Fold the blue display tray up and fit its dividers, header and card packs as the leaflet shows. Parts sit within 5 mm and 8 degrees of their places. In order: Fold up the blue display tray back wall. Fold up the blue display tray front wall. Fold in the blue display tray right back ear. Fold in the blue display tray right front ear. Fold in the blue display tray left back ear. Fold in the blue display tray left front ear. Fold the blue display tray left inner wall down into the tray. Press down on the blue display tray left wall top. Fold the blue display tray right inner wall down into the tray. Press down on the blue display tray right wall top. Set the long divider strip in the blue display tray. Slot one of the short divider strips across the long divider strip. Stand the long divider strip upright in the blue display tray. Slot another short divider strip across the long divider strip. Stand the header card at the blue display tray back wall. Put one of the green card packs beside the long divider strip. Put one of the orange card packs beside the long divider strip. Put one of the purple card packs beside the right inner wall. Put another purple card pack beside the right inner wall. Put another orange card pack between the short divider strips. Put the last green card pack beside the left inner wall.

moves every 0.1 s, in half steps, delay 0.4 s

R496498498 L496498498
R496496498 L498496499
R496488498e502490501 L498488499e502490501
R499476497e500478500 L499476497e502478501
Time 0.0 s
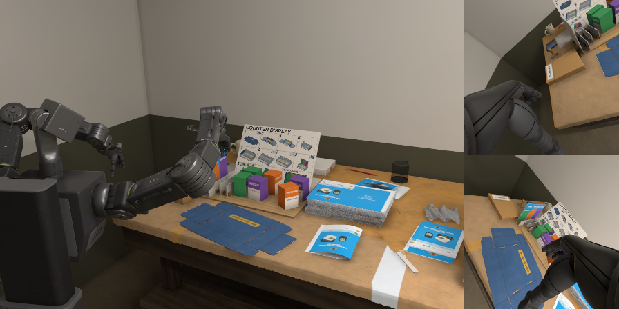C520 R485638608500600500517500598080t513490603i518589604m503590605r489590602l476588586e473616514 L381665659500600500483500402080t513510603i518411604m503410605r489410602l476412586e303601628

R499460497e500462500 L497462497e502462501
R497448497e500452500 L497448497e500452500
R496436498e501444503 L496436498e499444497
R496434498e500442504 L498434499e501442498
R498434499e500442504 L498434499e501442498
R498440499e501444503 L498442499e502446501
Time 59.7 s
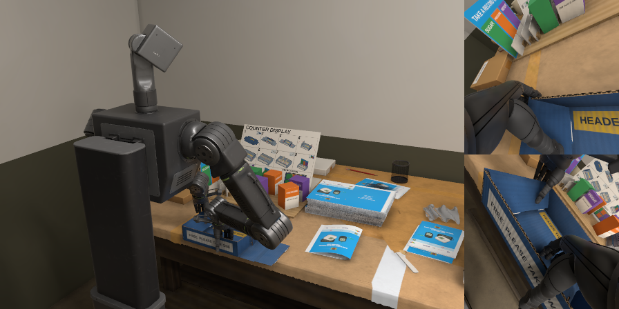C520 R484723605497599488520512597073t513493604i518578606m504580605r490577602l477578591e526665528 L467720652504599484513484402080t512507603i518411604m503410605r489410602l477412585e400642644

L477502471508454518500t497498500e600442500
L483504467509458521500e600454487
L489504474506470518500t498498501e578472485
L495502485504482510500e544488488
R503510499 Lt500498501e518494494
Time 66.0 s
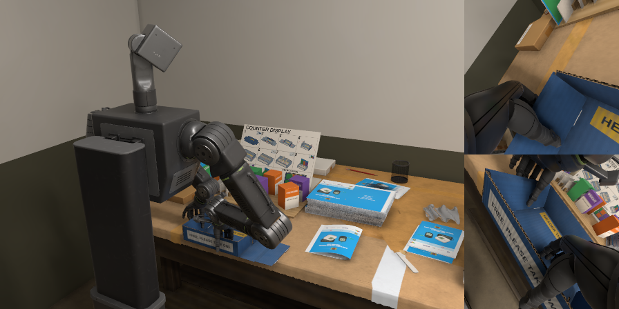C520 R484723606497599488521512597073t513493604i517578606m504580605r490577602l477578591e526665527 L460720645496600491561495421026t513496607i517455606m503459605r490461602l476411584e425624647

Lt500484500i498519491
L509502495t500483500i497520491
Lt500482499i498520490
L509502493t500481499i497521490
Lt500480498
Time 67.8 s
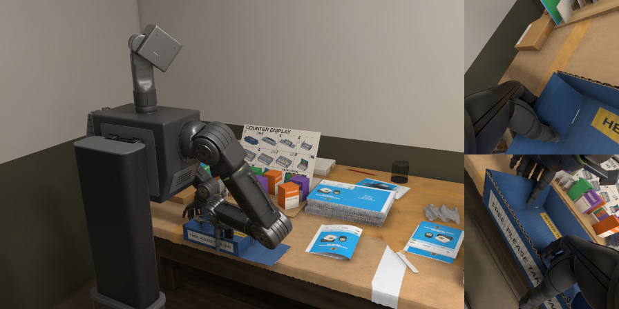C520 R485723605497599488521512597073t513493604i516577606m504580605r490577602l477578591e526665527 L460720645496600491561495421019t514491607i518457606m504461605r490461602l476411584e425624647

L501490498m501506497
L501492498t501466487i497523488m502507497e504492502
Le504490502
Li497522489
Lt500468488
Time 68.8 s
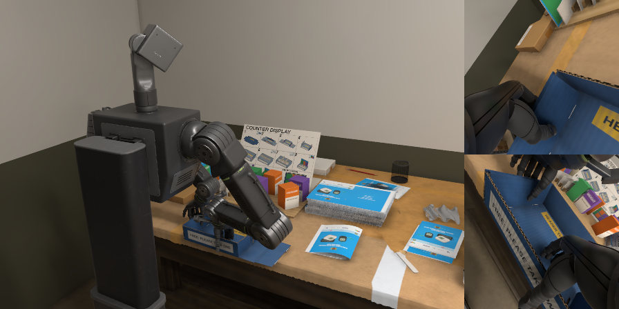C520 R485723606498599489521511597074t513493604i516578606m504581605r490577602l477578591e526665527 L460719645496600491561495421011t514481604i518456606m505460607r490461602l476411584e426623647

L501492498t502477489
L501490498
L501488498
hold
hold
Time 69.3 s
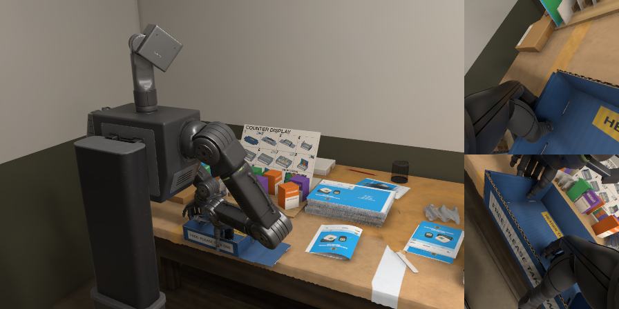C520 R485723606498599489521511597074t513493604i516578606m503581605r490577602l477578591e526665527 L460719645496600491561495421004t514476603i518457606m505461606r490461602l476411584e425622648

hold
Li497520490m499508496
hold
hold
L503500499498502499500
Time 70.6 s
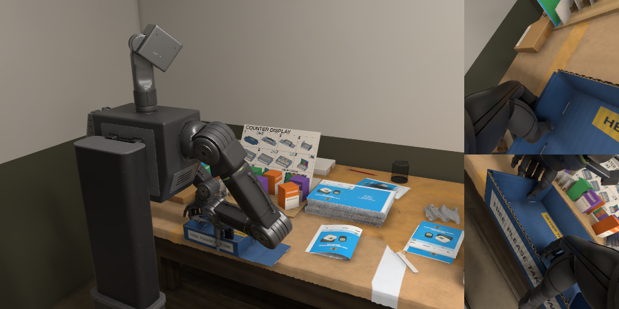C520 R485723606498599488521512597074t513493604i516579606m503581605r490577602l477578591e526665528 L461720646496599491560495420004t514476602i518457606m505461607r490461602l476411584e426624647

hold
hold
Lt501483495i497516492m500507496
Lt500494499i499506498m500502499
Lt500501500i500499500m500499500r500499500
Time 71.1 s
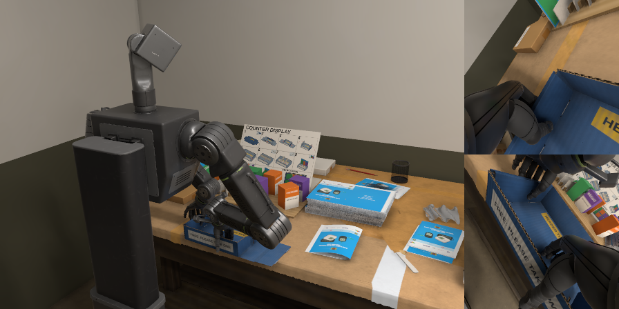C520 R485723605498599488521512597075t513494604i516580606m503582605r490577602l477578591e526665528 L461721646496600491559495420004t513477602i518458605m504463604r490461602l476411584e426624647

Li500499500m500499500r500498500l500498499
Lt500502500i500499500m500499500r500497500l500497498
Lt500503500i500496501m500499500r500497500l500497498
Lt500506501i500494500m501493500r500493500l500495496
Lt500511501i500483498m501478501r500486500l499491492
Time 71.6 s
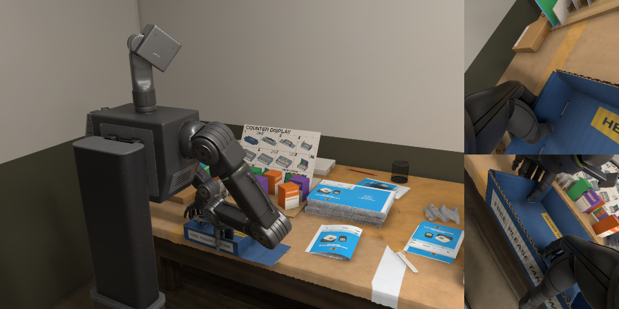C520 R485723605498599488521512597074t513494604i516579606m503582605r490577602l477578591e526665528 L461722646496600491559495420007t513478602i519456606m504461605r490461602l476411584e426625646

Lt500513501i500477495m500472498r500476501l499491492
Lt499508501i499480495m499482499r500482500l499493493
Lt499502501i499491499m499494499l499497497
Lt500498501i500500502m499501501r500497499l500501501
Lt500496500i500504502l501502502
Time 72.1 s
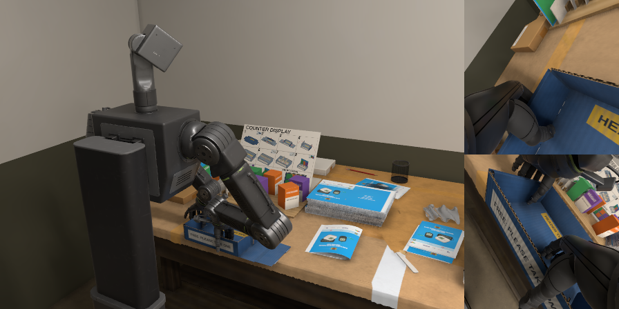C520 R485723606497599488521512597074t513494604i516579606m504581605r490577602l477578591e526665528 L462723646496599491559495419027t513486603i518446607m505446606r490450602l476402577e427625646

Lt500496500i500503501l501503503
Lt500497500l501503503
Lt500498500l501503503
Ll500504503
Ll500504504
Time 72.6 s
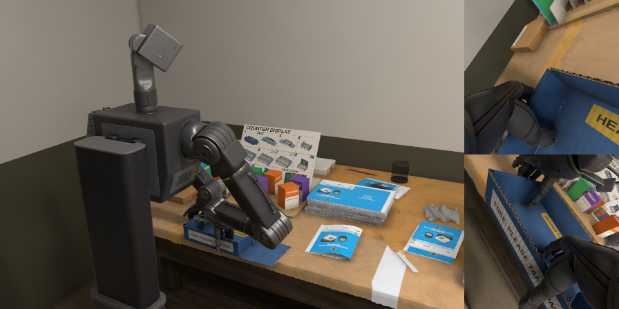C520 R485723606497599488521512597074t513494604i516579606m504581605r490577602l477578591e526665528 L462723646496599491559495419042t513489604i518434605m504435605r489435602l476399575e427625646

Ll500504503
Ll500504503
Ll500504503
Ll500503503
Ll499501501
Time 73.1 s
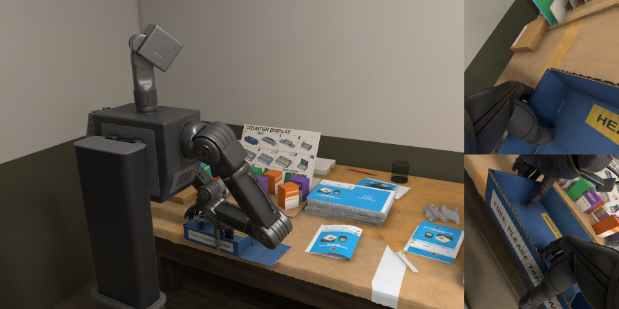C520 R485723606497599488521512597074t513494604i516579606m504581605r490577602l477578591e526665528 L462723646496599491559495419039t513487604i518435605m503435605r489435602l476405581e427625646

L500484500500502500500t500506500i500493500m500494500r500493500l500497498e505484504
L500458500t500512500i500488500m500488500r500488500l501494495
L500436500500506500500t500517500i500484500m500483500r500486500l500491492
L499428497498508499500t500518499i500486500m500482500r500483500l499490490e493440523
L498432495498514499500t500513498i500489499m500487499r500488500l498492492e494444519
L497442492496520498500t500507499i500493499e498440516
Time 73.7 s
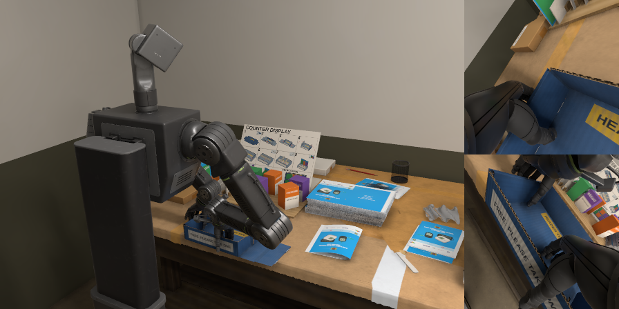C520 R485723606497599488521512597074t513494604i516579606m504581605r490577602l477578591e526665528 L462722646496599491559494419045t513489604i518431605m503432605r489431602l476407582e427623647

L496452490496526500500i500496499r500496500l499497496e497448512
L495464487496532500500t500501500m500499500l500499498e498450510
L494474484494538498500l500500501
L492484482494542498500l500501502
L491488481493546497500l501502502
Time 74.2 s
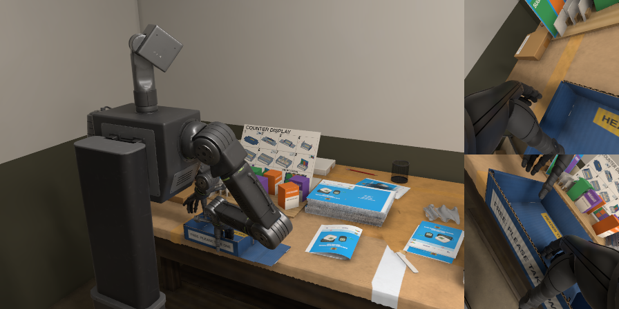C520 R485723606497599488521512597074t513494604i516579606m503581605r490577602l477578591e526665528 L462710645497599490553494415080t513510603i518413605m503411605r489412602l475397572e425614650

L491494481493548497500l501503503
L491496481493550497500l501503503
L491496479493550495500l500502502e484482506
L489496478493550497500l500501501e476484510
L489496478493550495500l500502501e460502512
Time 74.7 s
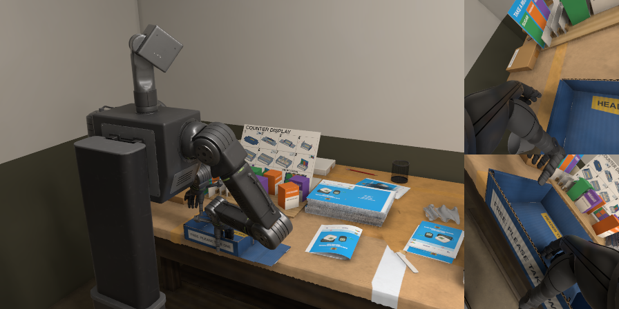C520 R485723606497599488521512597074t513494604i516579606m503581605r490577602l477578591e526665528 L461704642495599488526489404080t512511603i518411604m503410605r489409602l476399575e423606652

L489498478493550497500l500502502e451508514
L492496477491550496500l500502502e440518514
L491496479491550496500l499502501e434522512
L491496479493550495500l500503502e426530511
L491496479493550495500l500504503e428530507
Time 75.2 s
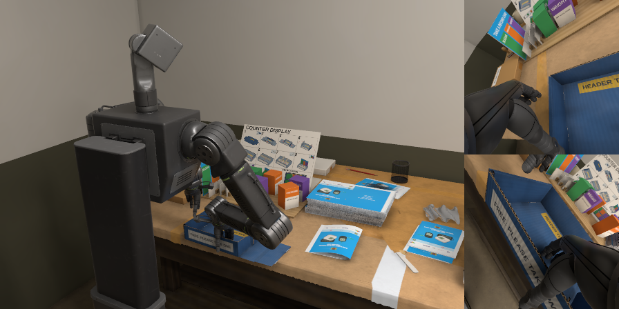C520 R485723606497599488521512597074t513494604i516579606m504581605r490577602l477578591e526665528 L459704638492599485492485402080t512511603i518411604m503410605r489409602l477405580e417604654

L491498479493550495500l500502502e424530505
L492504484493542495500l500503502e433532500
L494516489l500503502e446544495
L496530494e461552490
L499538497e469558487
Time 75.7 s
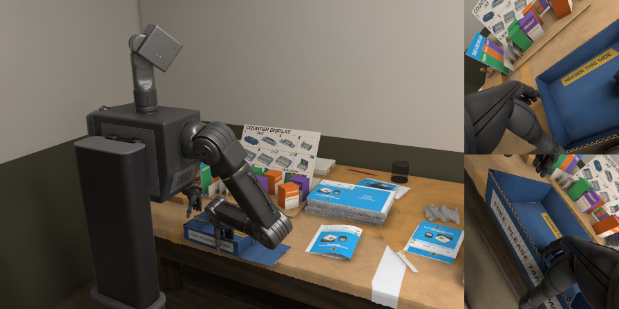C520 R485723606497599488521512597074t513494604i516579606m503581605r490577602l477578591e526665528 L458703633489598483458480411080t512510603i518411604m503410605r489409602l476409583e404609656

L500534500e477548488
hold
Rt500496499i501509499m500508501r500513500l500511495
Rt499500500i501506500m500503501r500509500l500507497 Lm501497502
Rt500496499i502509498m500508501r500511500l500506497
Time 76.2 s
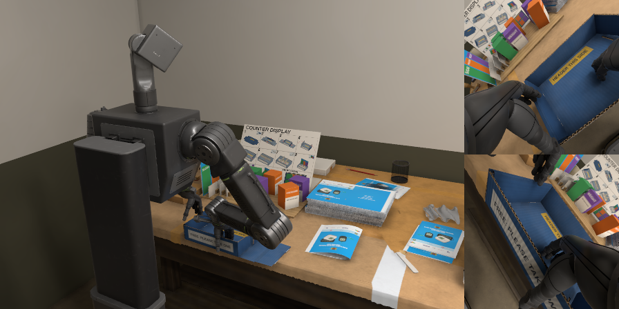C520 R485723606497599488521512597074t513494604i516579606m503581605r490577602l477578591e526665528 L457706632489598483445480419080t512510603i518411604m503412604r489409602l476412586e396618655

Ri501503499m500510500l500504498 Lm501497503
Rm500511500r500503500 Lm501496503
Rm500513500 Lm501495503
Rm501514500
Rm501515499 Lm501495502
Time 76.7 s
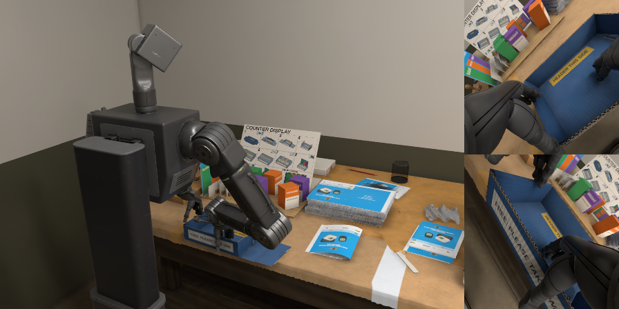C520 R485723605498599488521512597080t513492604i517587605m503583605r489587602l477584588e526665528 L458707632490598486445483419080t512510603i518411604m503412603r489409602l476412586e395620654

R504506502497500501500t500498499i500501499m501517497r500502499l500502499 L497514501m501494502
R507484499504504500500t500493496i500507496m501521494r500507496l500507495 L502492501492504503500m501494501
R514456493512506498500t500488493i500513492m501528486r500509494l499511491 L510470502496512500500
R518420482514506497500t498485490i500517489m500515488r500515490l498513489 L527466503500522496500
R521400465512506496500t500486490i499513490m499508490r500515489l498512488 L542472498506532492500m500500499
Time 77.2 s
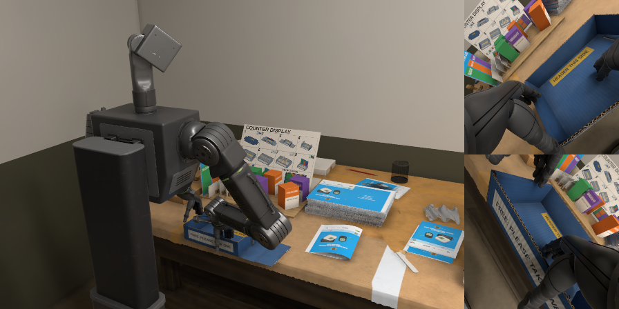C520 R485723605498599489521512597080t513489603i518590604m503585606r489590602l477588586e526665528 L457707631490599487445483418080t512511603i518411604m503411605r489409602l476412586e395620654

R524410441513506495500i500509493m499500496e540466445 L552488494510538487500m500503499
R533436421518510492500t501495495m500498499e541458422 L557502493512542486500m500504499
R543478401525514491500l499502498 L560514497513542484500
R549508386531516487500 L557524498513540484500e535514495
R552530374536518487500 L552548495512534488500
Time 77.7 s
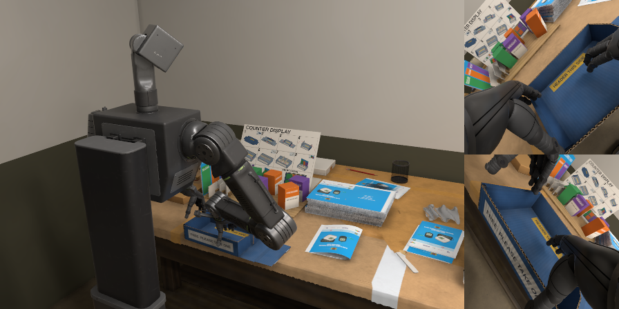C520 R488711603499600496524505597080t512471592i518607592m503613591r489608590l475603573e531662521 L462703632491599488435485426080t512511603i518411604m504407606r489409602l476412586e396617655

R552538370537518485500 L542572492508524490500
R549546371537518485500 L531592487
R545554380537516485500 L522600488
R538568399534512486500e485474448 L513592490501502498500e510578465
R532582418531510487500 L505576493
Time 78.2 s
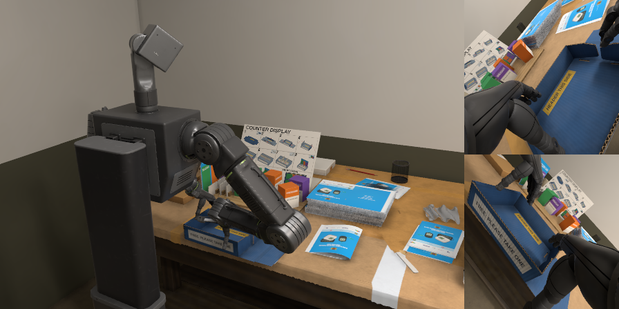C520 R497709583506599514534485593080t513468589i518610590m504611591r489611588l474605570e536650497 L474707632498600498416497445080t512511603i518411604m504410605r489409602l476412586e403621654

R524598441526506489500 L502548496
R518612462524504490500
R516616483519502491500 L496516498
R516612502516502492500 Lm500500501
R522594520511500494500
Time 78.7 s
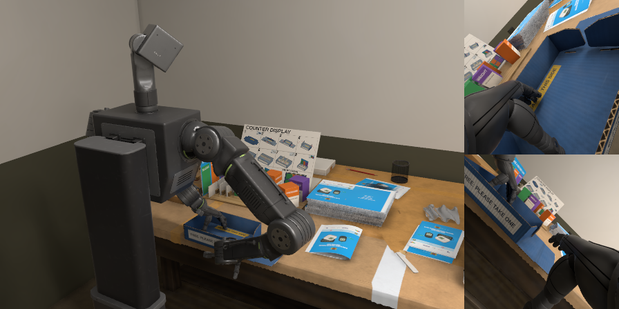C520 R507721563518592536540460582080t513468589i518610590m504611591r489611588l474605569e532646486 L478724630500600499414499449080t512511603i518411604m504410605r489409602l476412586e406634648

R527572533509500495500 Lm500500502
R535544545
R537518552 Lt501500500m501500502
R530498543 Lm501500502
R518484525
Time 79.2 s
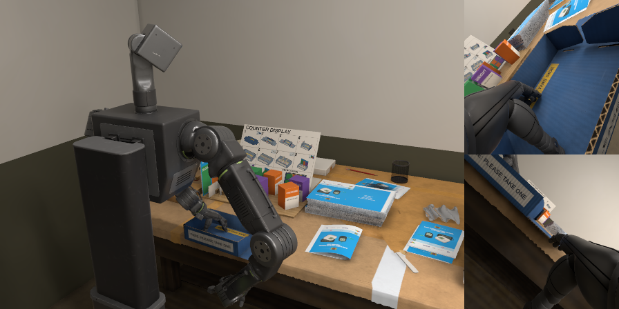C520 R511742562524585547539447576080t513468589i518610590m504611591r489611588l474605569e522658493 L478725630502600501414502449080t512511603i518411604m503410604r489409602l476412586e405635647

R509466510
R503450503 Lm501499502
R498438504
R495434507m499501499e533468479 Lt501499500
R490434509499500502500
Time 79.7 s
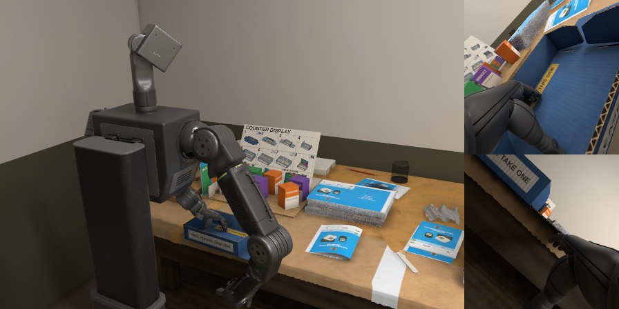C520 R516745570525584548538446575080t513468589i518610590m504610591r489611588l474605569e523659496 L478725630502600501414502449080t513511603i518411604m503411605r489409602l476412586e405635647

R484434513497500503500 L497514501
R480436518492500503500
R475438524490500504500i500501499
R471442529486500507500
R469446533484500508500i500502498
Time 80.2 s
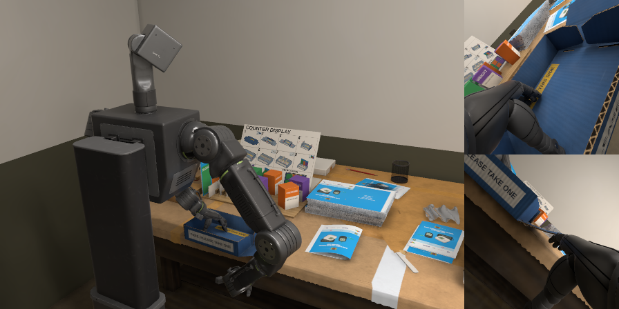C520 R515733570524584548538446575080t513468589i518610590m503610591r489611588l474605569e529653492 L478725630502600501414503449080t513511603i518411604m503410605r489409602l476412586e405635647

R467452538483500510500 Lt501499500
R466456540481498509500i501502498 Lt501498500m501500502
R474470532486498507500
R485482520 Lt500497501
Lt499499501i500502501m500501501
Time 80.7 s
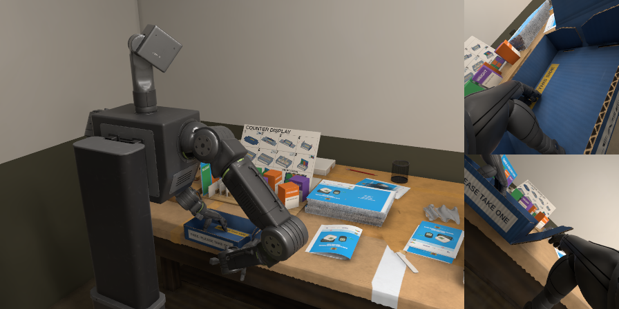C520 R511722574521589541541454579080t513468589i517609591m503611590r489611588l474605569e531650490 L478725630502600501414503449080t513511603i518411604m503410605r489409602l476412586e405635647

Lt499495501i500504501m500503500
Lt500490502i500506502m500504500
Ri501500500 Lt500491502i500504501m500503501
R505496509496500505500t500505505i500494505m500494505r500494505l502496505 Lt500494502i500501500m500502501
R515486521488502512500t500511509i500488509m500489509r500489509l503491509 Lt500496502i500499500
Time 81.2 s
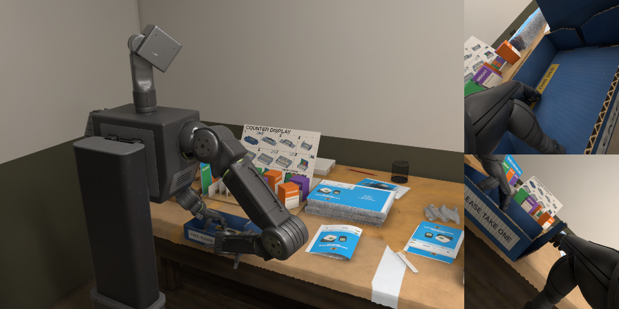C520 R506716579517593534542462582080t513468589i517611589m503611590r489611588l474605569e531651492 L478725630502600501414503449080t513509603i518412605m503410605r489409602l476412586e405635647

R523476533482502518500t500511509i500489509m500488509r500488509l502490510 Lt500498501i500497499m500501501
R528468542476504521500t500508506i500489508m500488508r500487508l501490509 Lt500499500i500497499
R527468544476504522500t500505503i501489507m500488507r500487507l500490508 Lt499500500i500497499
R528470546476506522500t500503501i501487506m500488505r500488504l500490507e539486547
R527474546476508522500t500505502i500486504m500488502r500489502l500491506 Lt500501500i500497499
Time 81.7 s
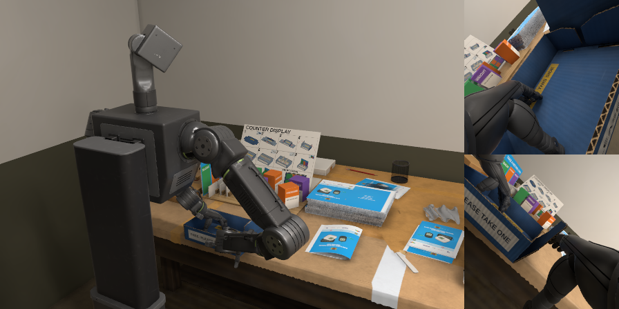C520 R507715581514594531544466583080t513475595i517603595m503604597r489604594l476599576e534650494 L478725630501600501414501449080t513508604i518415606m503410604r489409602l476412586e405635648

R527478546475510520500t500507504i500489502m500489501l501492504 Li500497499
R525484545473512519500t500508504i500493501m500494500r500494500l501494503
R524488547473514517500t500509503i500496500m500495500r500495500l500499501
R522492546475516513500t500512502m500497500l500498501
R518494544478520511500t500505501m500499500
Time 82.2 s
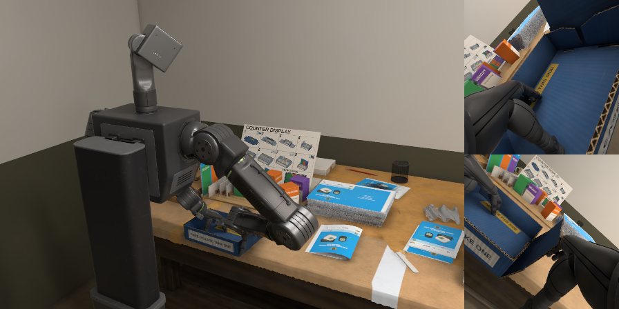C520 R513710589500599515551487585080t513484600i518584605m503585605r489585602l476585588e541648502 L478725630501600501414502449080t513509604i517414605m503410604r489409602l476412586e405635647

R515492541479522509500t500510502i500494500m500496500
R511492537482524506500t500510502i500494501
R507492531486524503500t500511502i500494501m500496500e499510556
R499492530491524501500t500509501e530478575
R496492526494524500500t500495498i500506499m500503500e570424609
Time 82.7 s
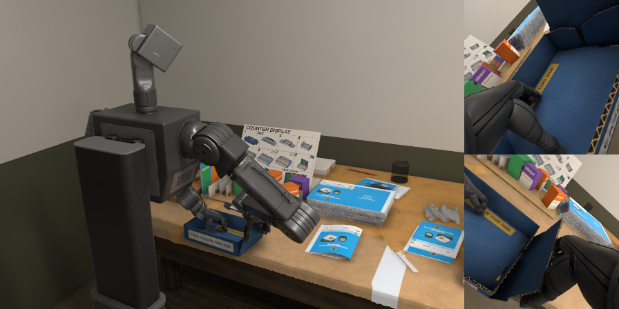C520 R517708597490600499560507579069t513497604i518578605m503579605r490579602l477579590e541651513 L478725630501600501414502449080t513509604i517412605m503411604r489409602l476412586e405635647

R497492523494528498500t500492497i500507499e587378644
R506494518493534495500t501490496e577354664
R510494513490540494500t502493497e548348671
R512494512488546493500t502495499e514364664
R508492512488550493500e488386649
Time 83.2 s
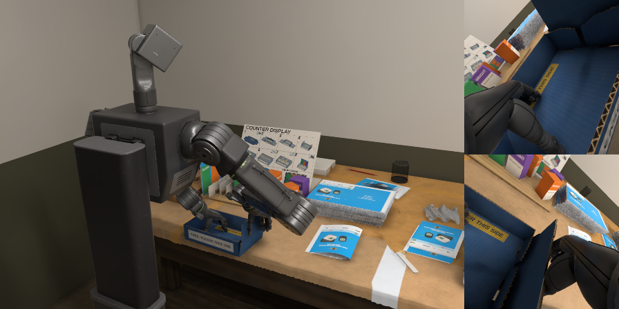C520 R517707603487599493572514568057t512506606i518575606m503576605r490579602l477579590e548645531 L478725630501600501414502449080t513509604i517412605m503411604r489409602l476412586e405635647

R503494514488552493500t504499500e471410629
R496494516489554495500t507501501e460438607
R489498515489554500500t509501501e461456583
R485504515491554505500t511501501e465470563
R481510514494552510500t513500501e467476553
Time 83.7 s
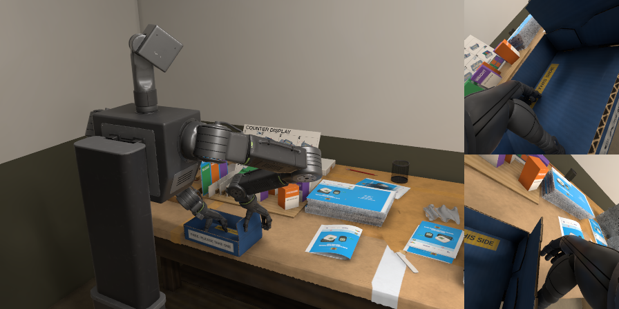C520 R518706606488599491588515545068t508497603i518578605m503578605r489579602l477579590e552620561 L478725630501600501414502449080t513509604i517412605m503411604r489409602l476412586e405635648

R478516512496552514500t514500501e473488539
R472522510498550514500t514500501e479504526 Lt500499500
R471528507500546511500 Lt500498500
R472532504500540504500 Lt500497501i500501501
R480536502499528491500t503501500e463526532
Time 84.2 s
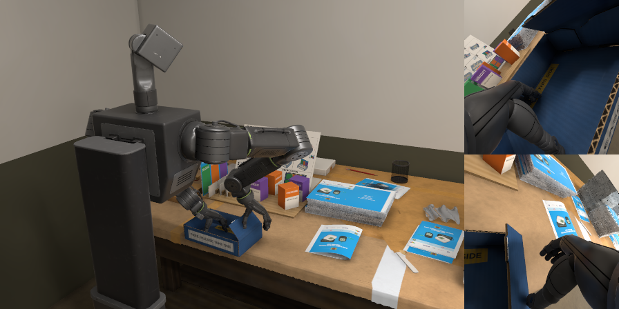C520 R517706608484598490598517514064t508501603i518578605m503578605r489579602l477579590e547614572 L478725630501600501414502449080t513509604i517412605m503411604r489409602l476412586e405635647

R490538504496518479500t500501500e449520546 Lt500498501
R501538507494510472500t499501500e443520548 Lt500499500i500499500
R510538506494508472500t498500500e446524541 Lt499500500
R517538507496506479500t497500500e463528521
R520536504497506486500t498501500e474528511 Lt500501500
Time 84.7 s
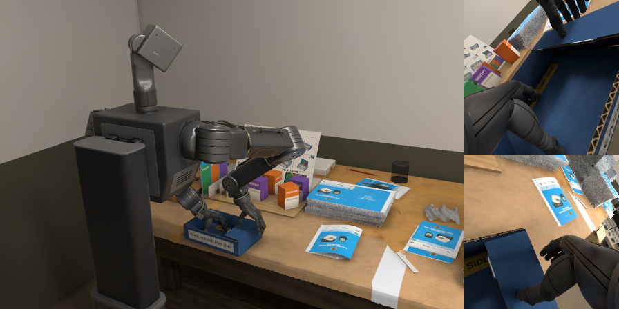C520 R511712609477597496596522483064t520501604i518578605m503578605r489579602l477579590e540617579 L478725630501600501414501449080t513509604i517412605m503410604r489409602l476412586e405635648

R516526502t499501501
R511516500500504496500t499501501
Rt500502501
R503504499t500504501 Lt499497501i500501501
Lt499496501i500502501
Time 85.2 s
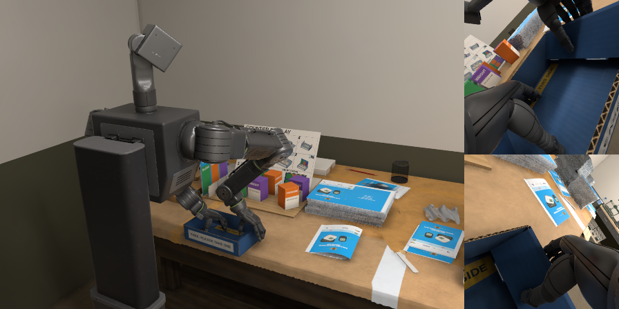C520 R514719611492599493597507477065t514501604i518578605m503578605r489579602l477579590e533622583 L478725630501600501414501449080t513509604i517412604m503410604r489409602l476412586e405635647

hold
Rt500502500i500498500m500499500r500499500l500499500 Lt500498501i501500500
Rt500501500i500494500m500495500r500494500l500495501 Lt500499500
Rt500499500l500495501 Lt499500500i500499500
Ri500494500m500495500r500495500l499496500
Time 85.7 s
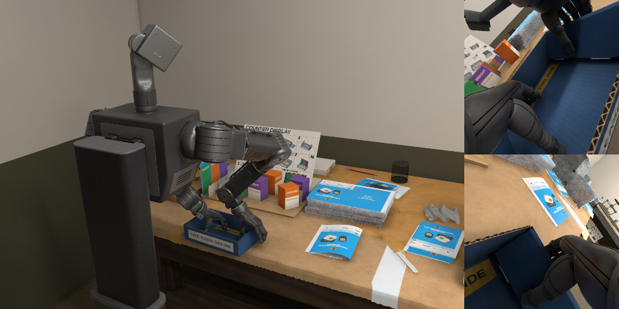C520 R515720611493599493597506476066t513499605i518578605m503578605r489579602l477579590e533622584 L478725630501600501414501449080t513508604i517413605m503410604r489409602l476412586e405635647

Ri500494500m500495500r500495500l499499499 Lt499501500
Ri500495500m500495500r500495500l499501499
Ri500495500m500495500r500495500l499502498
Ri500495500m500495500r500495500
Ri500495500m500495500r500495500
